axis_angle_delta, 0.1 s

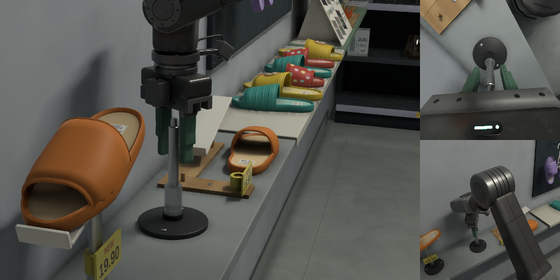R 515 -365 121, 0 0 -100, -29 96 0, 40. Camera 900 554 464, -41 -86 -31, -90 43 2

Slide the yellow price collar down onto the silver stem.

position: -1.5 -0.5 0.1; rotation: 0.01 0.01 1.00 7.0
